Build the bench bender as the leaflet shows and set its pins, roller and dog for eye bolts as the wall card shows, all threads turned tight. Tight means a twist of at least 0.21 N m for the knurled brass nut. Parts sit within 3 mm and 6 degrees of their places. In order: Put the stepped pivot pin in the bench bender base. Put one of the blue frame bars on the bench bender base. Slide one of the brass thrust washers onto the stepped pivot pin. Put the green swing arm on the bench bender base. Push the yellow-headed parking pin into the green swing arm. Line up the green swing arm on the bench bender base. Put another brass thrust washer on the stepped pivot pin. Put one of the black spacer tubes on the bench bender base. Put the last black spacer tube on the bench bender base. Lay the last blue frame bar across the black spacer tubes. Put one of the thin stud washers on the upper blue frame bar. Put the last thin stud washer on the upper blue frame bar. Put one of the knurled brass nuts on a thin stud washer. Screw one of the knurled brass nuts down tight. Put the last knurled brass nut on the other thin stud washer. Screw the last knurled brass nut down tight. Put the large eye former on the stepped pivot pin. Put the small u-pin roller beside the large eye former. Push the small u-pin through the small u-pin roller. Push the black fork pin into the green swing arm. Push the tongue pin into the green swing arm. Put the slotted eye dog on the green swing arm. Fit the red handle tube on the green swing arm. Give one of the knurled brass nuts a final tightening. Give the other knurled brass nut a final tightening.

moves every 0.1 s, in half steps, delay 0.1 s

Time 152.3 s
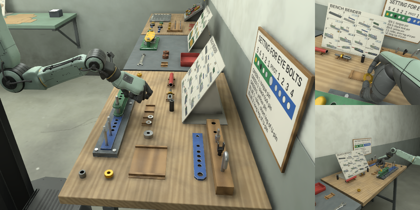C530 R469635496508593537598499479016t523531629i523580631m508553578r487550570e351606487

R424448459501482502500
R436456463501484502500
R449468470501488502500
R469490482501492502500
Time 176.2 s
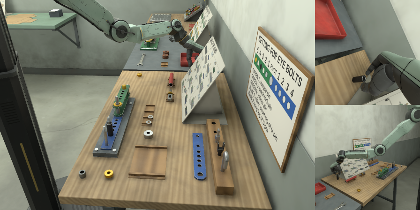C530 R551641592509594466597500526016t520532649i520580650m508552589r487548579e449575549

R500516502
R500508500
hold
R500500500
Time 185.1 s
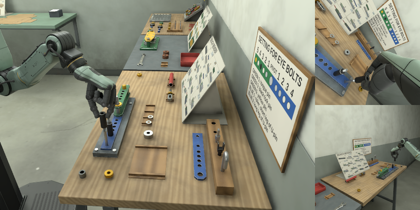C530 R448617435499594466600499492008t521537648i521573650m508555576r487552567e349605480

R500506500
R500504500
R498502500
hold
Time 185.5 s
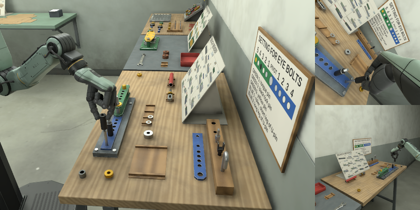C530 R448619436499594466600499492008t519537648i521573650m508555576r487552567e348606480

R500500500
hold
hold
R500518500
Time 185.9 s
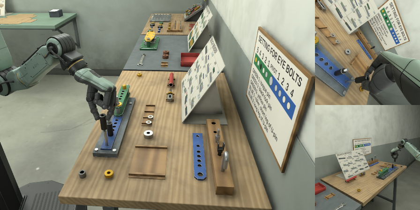C530 R448619435499594466600499492008t519537648i521573650m508555576r487552567e348606480

R500538500
R500548502
R500548502
R498548500t502510497
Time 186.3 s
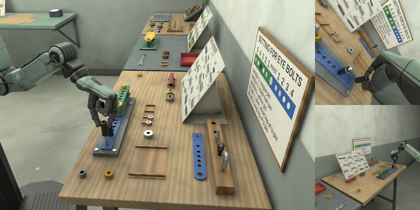C530 R448628436498594466600499492008t519537648i521573650m508555576r487552567e345606481

R500546500
R500536500
R498526500t501507498i501492498
Rt500502499i500497499
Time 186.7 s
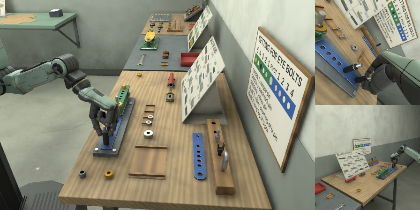C530 R448637435498594466600499492008t520537648i521573650m508555576r487552567e341606483

R500502502t499500500i500501500
Rt500499500
Ri500501500
Rt500499500i500501500
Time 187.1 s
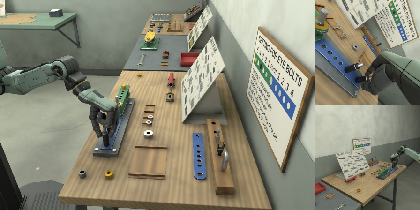C530 R448638436499594466600499492010t519535648i521575650m508555576r487552567e341606483

Rt500497500i499503500
Rt500496500i499504500
Rm500499502r500499502
Rt500499500i500503499m500501505r500498506
Rt500501500m500500506
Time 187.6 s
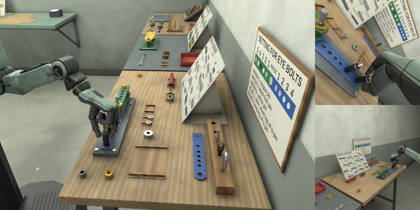C530 R448638436499594466600499492016t519531648i520579650m508554577r487552568e341606483

Ri500501500m500499509r500499506
Rr500499506
Rm499500503r500499506
Rm499500504r500499504
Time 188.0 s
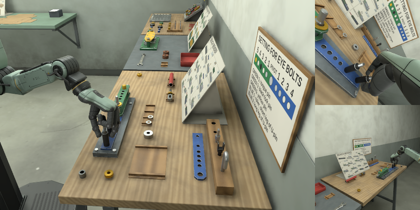C530 R448637436499594466600498492015t519532648i520580650m508553585r487549577e341606483

R500500498m499500504
R500482498m500499506
R500464500m500500505
R500446500m500500501
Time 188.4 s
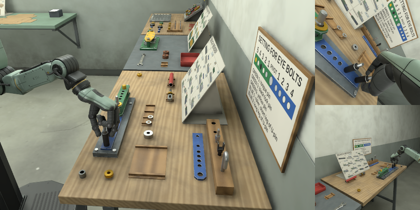C530 R448636436499594466600498492015t519533648i520580650m508552589r487549579e342606483

R500438500i500497500
R500442500t500504500i500494500
R500452500
R500468500i500495500
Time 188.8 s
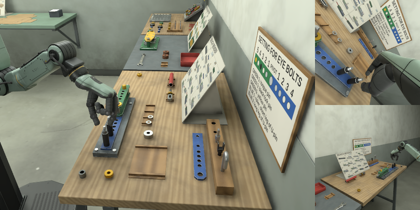C530 R448623436499594466600498492013t519533648i521578650m508552590r487549579e346606481

R500478500t500503501
Rt500503501i500498500
R500498500t500501500i500498499
Rt500502500i500500499
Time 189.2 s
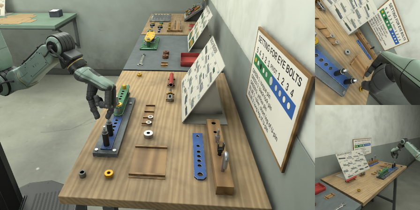C530 R448618436499594466600498492005t520538649i521573650m508552590r487549579e349606480

hold
Rt500501500i500501501
B503500495
B510500485
B517500473
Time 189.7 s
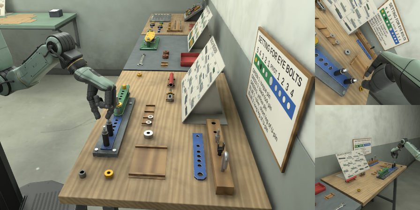C530 R448618434498594466600498491004t520539649i521573651m508552590r487549579e350606480

R506502498 B522499464
B527499456
B532499451
R498500498 B535498445
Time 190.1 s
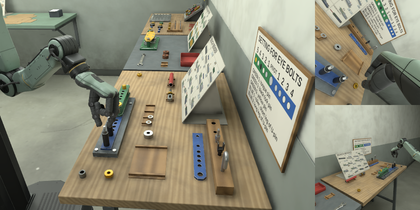C530 R453618420494594466598498479004t520539649i521573651m508552590r487549579e362606476

B536498440
B537498440
B537498441
B535498443
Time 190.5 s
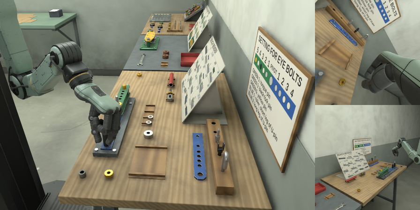C530 R455618396488594468592499461004t520539649i521573651m508552590r487549579e376606469

B532498448
B529499454
B524499463
B518499471
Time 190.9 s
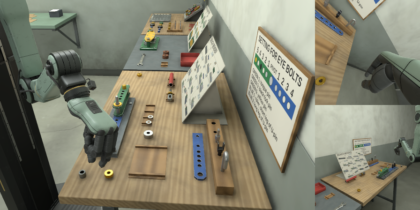C530 R454618377483594470585499447004t520539649i521573651m508552590r487549579e387606461

B512499480
R499498503 B505500491
hold
hold
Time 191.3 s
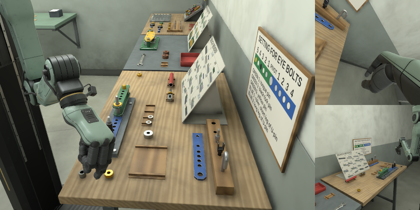C530 R454618371482594471582499443004t520539649i521573651m508552590r487549579e390606459

hold
hold
hold
R520504513502508496500
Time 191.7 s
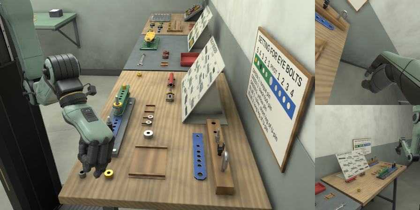C530 R453618371482594471582498443004t520539649i521573651m508552590r487549579e389606459

R540510529503516493500
R560514542505522490500
R576518551506526487500
R583520556507528486500
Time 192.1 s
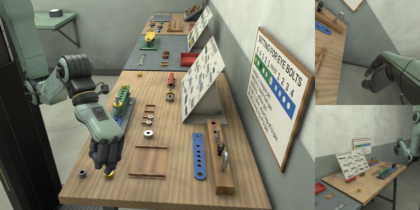C530 R464621378484596477574496432004t520539649i521573651m508552590r487549579e392605460

R583520556507528486500
R581520555507530486500
R582520557507530486500
R582518557506528484500
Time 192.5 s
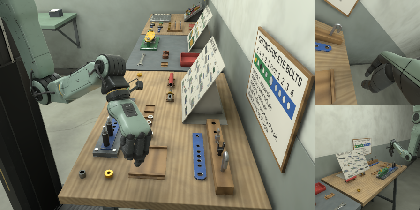C530 R482625391490598485555493417004t520539649i521573651m508552590r487549579e400604460

R582520557507528486500
R582520557509530485500
R581520555509530485500
R581520555507530486500
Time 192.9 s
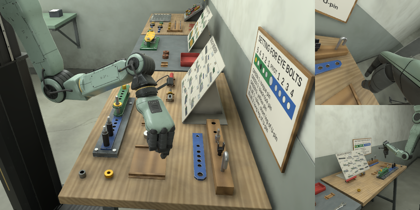C530 R499629402497599491537492407004t520539649i521573651m508552590r487549579e408602460

R581520555506530484500
R580520558506528484500
R580520558509528485500
R578518555509528485500
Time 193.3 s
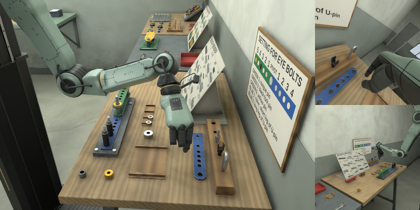C530 R520635417508600496511495401004t520539649i521573651m508552590r487549579e426596463

R573518551507526486500
R556526540505520490500
R536532527505514492500
R518528513502508496500
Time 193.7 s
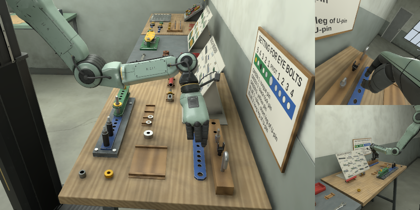C530 R534639426515599498494499400004t520539649i521573651m508552590r487549579e437590465

R505522504
hold
hold
R500500500
